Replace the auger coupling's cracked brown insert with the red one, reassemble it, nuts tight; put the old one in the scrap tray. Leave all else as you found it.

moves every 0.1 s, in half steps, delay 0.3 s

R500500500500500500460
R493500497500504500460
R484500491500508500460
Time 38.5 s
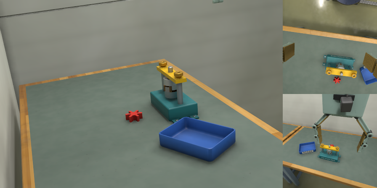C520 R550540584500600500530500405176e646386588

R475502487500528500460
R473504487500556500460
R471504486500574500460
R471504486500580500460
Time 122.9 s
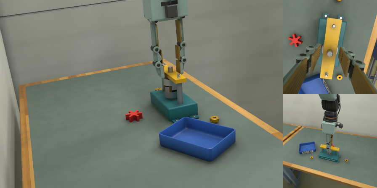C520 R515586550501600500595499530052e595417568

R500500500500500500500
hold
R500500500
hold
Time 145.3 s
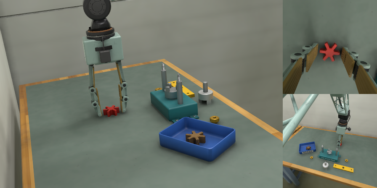C520 R463616553500600500598500520068e558463568

hold
hold
hold
hold
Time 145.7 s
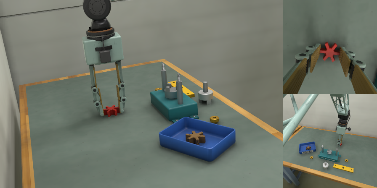C520 R463616553500600500598500520053e558463568

hold
R502476501
R509452499
R533432499500498500500
R560434497500496500500
R584436496501494498500
R596440494502494496500
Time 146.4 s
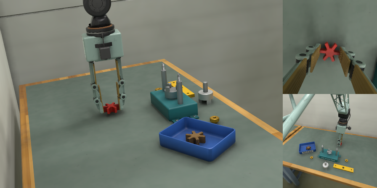C520 R464610553500600500598500520052e562456568

R602452495502494494500
R604460494500494494500
R606466494500494496500
R606472494500494494500
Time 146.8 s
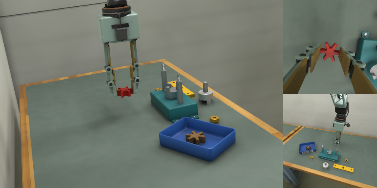C520 R481597552498600500597502523052e576437568

R604482495500494494500
R596494494500494494500
R571512497
R542522498
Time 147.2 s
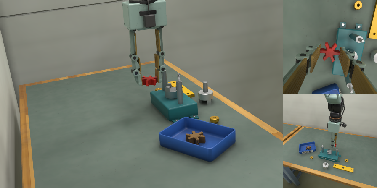C520 R503590551498600500596502528052e589422567

R516520498
hold
R500500500
hold
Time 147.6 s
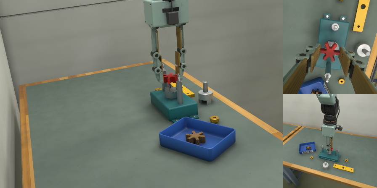C520 R515593550499600500596501530052e592420567

hold
hold
R500510500
R500518500
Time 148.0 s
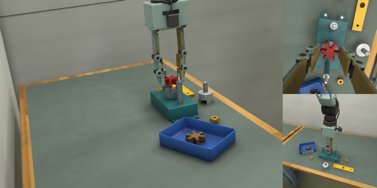C520 R515593550500600500596500530052e592420567

R500524500
R500522500
R500526500
R500530500
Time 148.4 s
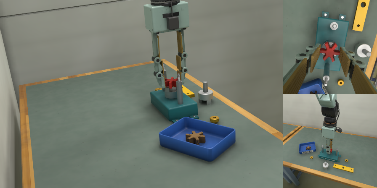C520 R515596550500600500596500530052e590422566

R500524500
hold
R500508500
R500502500
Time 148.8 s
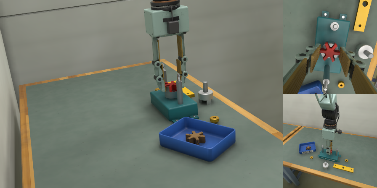C520 R515598550500600500596500530053e589423566

R500500500
hold
hold
R500500500500500500515
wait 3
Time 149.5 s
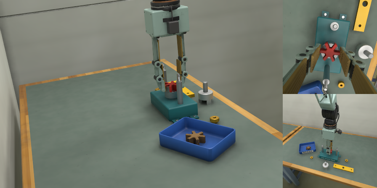C520 R515598550500600500596500530052e589423566

hold
hold
R500486500
R500464500
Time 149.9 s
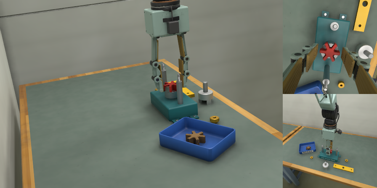C520 R515598551500600500596500530068e589423566

R514446504
R537446511
R566464519
R591486527
R600510531
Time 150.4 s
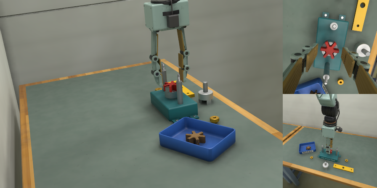C520 R517591551500600500596500530068e596417568

R598530530
R579544524
R550548514
R525536508
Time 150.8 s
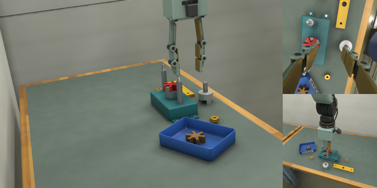C520 R535589556499600499596502530068e605409571

R507518503
hold
hold
hold
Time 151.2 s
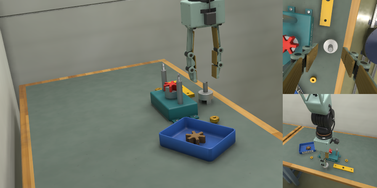C520 R544597559499600500596501530068e603410571

R500516500
R500534500
R498548499
R498546499
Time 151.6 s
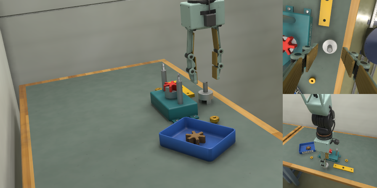C520 R544597559500600500596500530068e602411571

R500542500
R500538500
R502522501
R500508500
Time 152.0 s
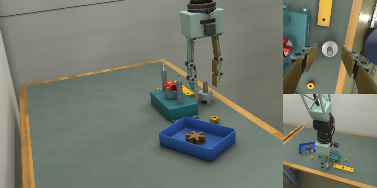C520 R544607559501600500596499530068e595417569

hold
R500500500500502500472
hold
hold
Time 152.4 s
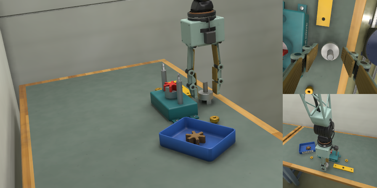C520 R544610559500600500596500530068e593419569

hold
hold
hold
hold
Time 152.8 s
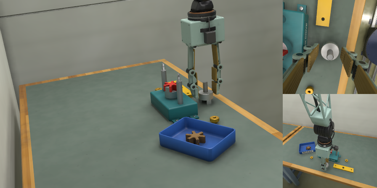C520 R544611559500600500596500529050e593419569

hold
R500476500
R498450499
R491422496
R477412493
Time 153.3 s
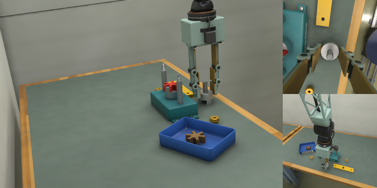C520 R544611559501600500596500529049e594418569

R458414487
R439424481500498500500
R421442476
R414454473
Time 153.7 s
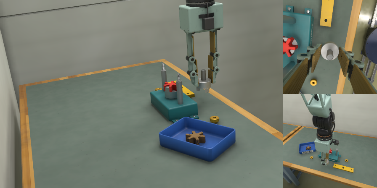C520 R541595558500600500596500529049e604410571

R412476472
R422496474
R444516483
R472524490
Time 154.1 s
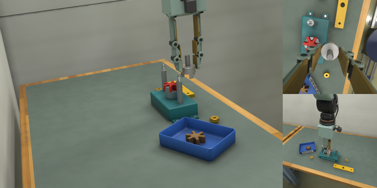C520 R525583553501600500596499529049e601412569

R488518497
R498506499
hold
hold
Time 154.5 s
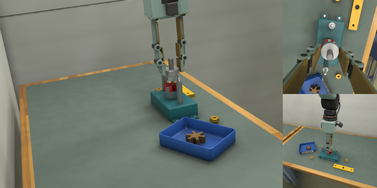C520 R515586550501600500596499530049e595417567

R500510500
R500520500500502500500
R500526500
R500524500
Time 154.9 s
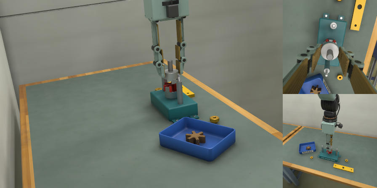C520 R515586550500600500596500530049e595417567

R500526500
R500532500
R500526500
R500516500
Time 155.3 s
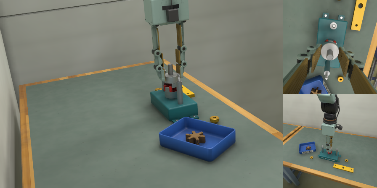C520 R515590550500600500596500529049e593419567

R500510500
R500502500
R500500500
hold
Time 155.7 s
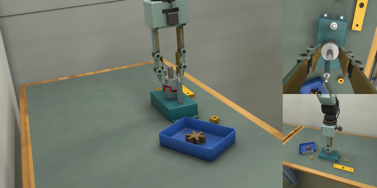C520 R515592550500600500596500529049e592420567

hold
R500502500500500500517
hold
hold
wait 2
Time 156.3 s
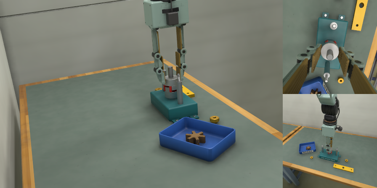C520 R515592550500600500596500529051e593419567

hold
R500484500
R500460500
R502434510500500500486
R509420530
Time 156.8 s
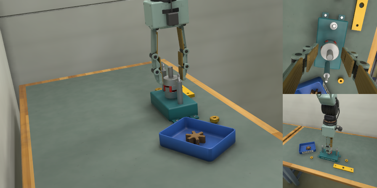C520 R515592550500600500596500529066e593419567

R517432559
R522456587
R523490605
R526514610
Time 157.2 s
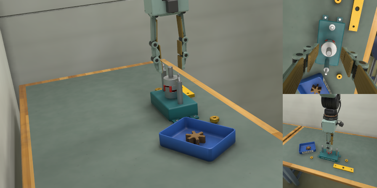C520 R516578554500600500596500529052e602411572

R526536604
R525556595
R522574583
R517588568
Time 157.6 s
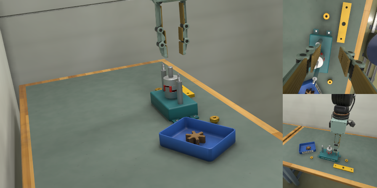C520 R521577575500600499596501529052e604408584

R511602546
R504608526
R502598510
R502576501
